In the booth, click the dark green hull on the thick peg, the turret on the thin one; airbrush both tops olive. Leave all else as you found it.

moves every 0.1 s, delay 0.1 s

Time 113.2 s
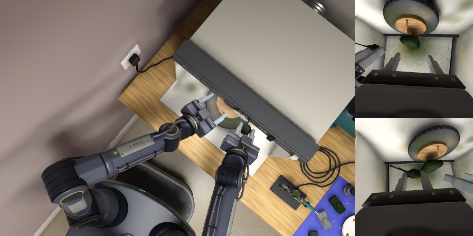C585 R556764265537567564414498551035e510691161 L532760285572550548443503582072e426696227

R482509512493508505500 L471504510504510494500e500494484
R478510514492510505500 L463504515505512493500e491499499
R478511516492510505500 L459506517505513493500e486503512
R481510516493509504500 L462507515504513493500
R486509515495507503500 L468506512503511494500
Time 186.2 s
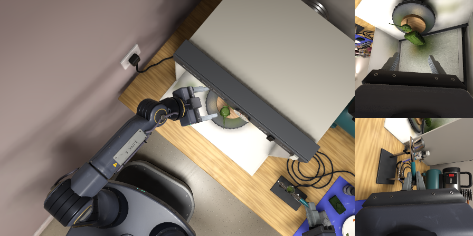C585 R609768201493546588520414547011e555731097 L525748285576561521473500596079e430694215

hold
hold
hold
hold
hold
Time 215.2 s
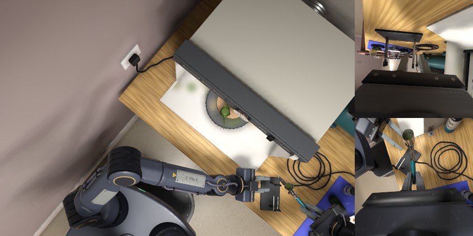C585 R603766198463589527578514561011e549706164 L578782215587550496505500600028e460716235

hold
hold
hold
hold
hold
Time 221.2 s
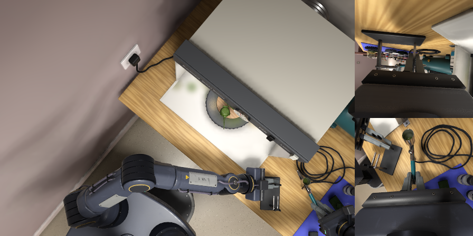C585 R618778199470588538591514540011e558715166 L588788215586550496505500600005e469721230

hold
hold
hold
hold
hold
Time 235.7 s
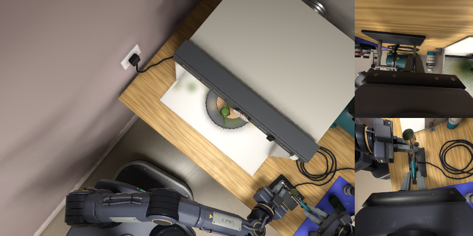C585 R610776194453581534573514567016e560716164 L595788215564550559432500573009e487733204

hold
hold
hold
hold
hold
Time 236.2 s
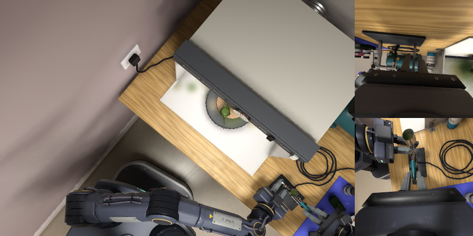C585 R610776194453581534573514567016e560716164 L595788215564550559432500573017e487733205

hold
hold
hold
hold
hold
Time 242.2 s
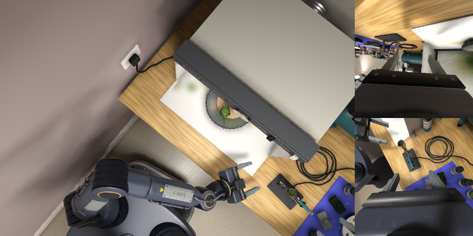C585 R619755185466581547590514542080e561715156 L565778223582551526470500595079e453707228

hold
hold
hold
hold
hold
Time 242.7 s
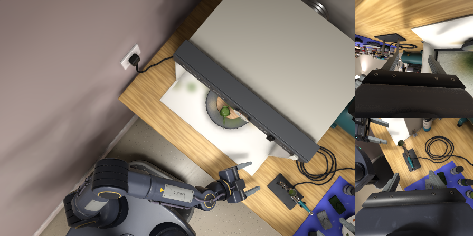C585 R619755185466581547590514542080e561715156 L565778223582551526470500595079e453707228

hold
hold
hold
hold
hold
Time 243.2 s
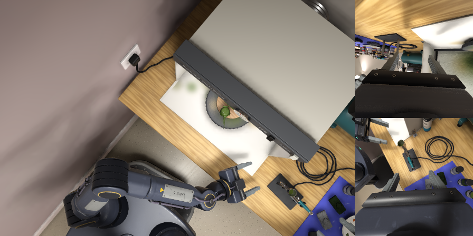C585 R619755185466581547590514542080e561715156 L565778223582551526470500595079e453707228

hold
hold
hold
hold
hold
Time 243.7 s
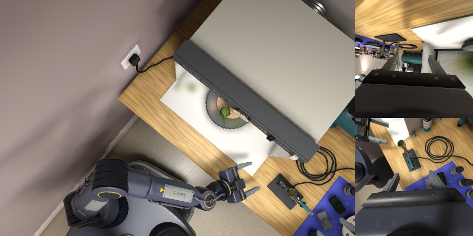C585 R619755185466581547590514542080e561715156 L565778223582551526470500595079e453707228

hold
hold
hold
hold
hold
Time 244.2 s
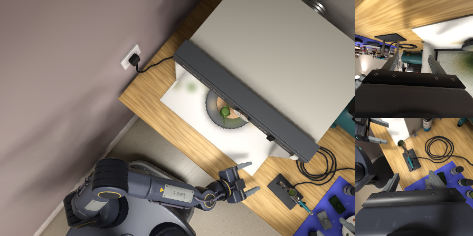C585 R619755185466581547590514542080e561715156 L565778223582551526470500595079e453707228

hold
hold
hold
hold
hold
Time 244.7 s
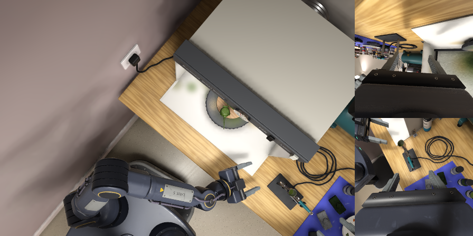C585 R619755185466581547590514542080e561715156 L565778223582551526470500595079e453707228

hold
hold
hold
hold
hold
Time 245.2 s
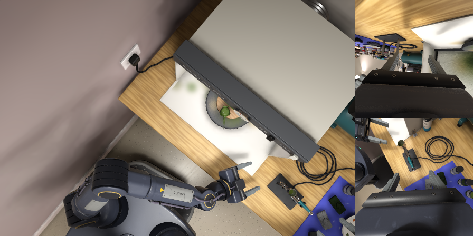C585 R619755185466581547590514542080e561715156 L565778223582551526470500595079e453707228

hold
hold
hold
hold
hold
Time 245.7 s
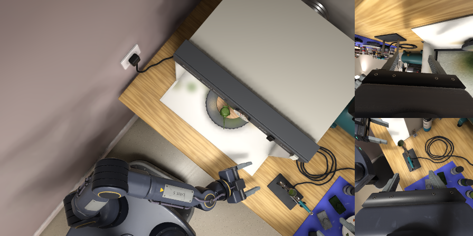C585 R619755185466581547590514542080e561715156 L565778223582551526470500595079e453707228

hold
hold
hold
hold
hold
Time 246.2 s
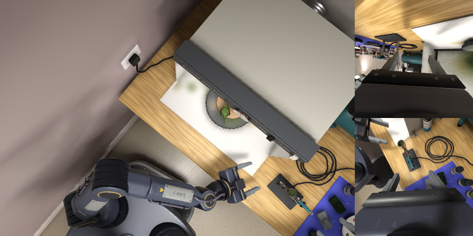C585 R619755185466581547590514542080e561715156 L565778223582551526470500595079e453707228

hold
hold
hold
hold
hold
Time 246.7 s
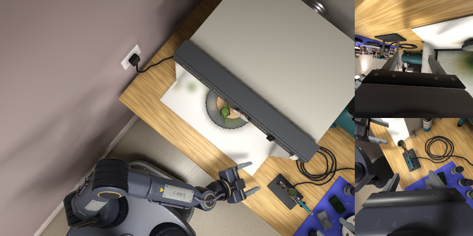C585 R619755185466581547590514542080e561715156 L565778223582551526470500595079e453707228

hold
hold
hold
hold
hold
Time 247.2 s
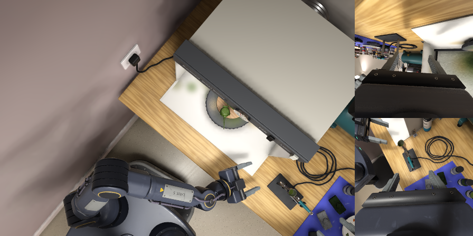C585 R619755185466581547590514542080e561715156 L565778223582551526470500595079e453707228

hold
hold
hold
hold
hold
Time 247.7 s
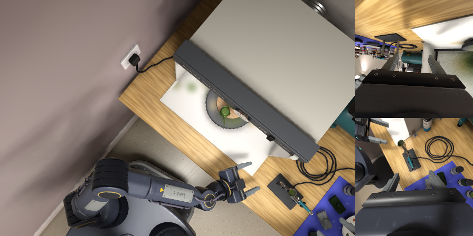C585 R619755185466581547590514542080e561715156 L565778223582551526470500595079e453707228

hold
hold
hold
hold
hold
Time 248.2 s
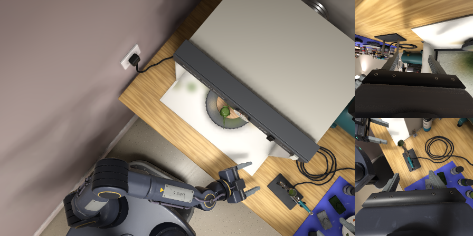C585 R619755185466581547590514542080e561715156 L565778223582551526470500595079e453707228

hold
hold
hold
hold
hold
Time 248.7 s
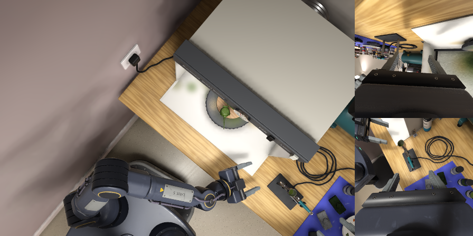C585 R619755185466581547590514542080e561715156 L565778223582551526470500595079e453707228

done
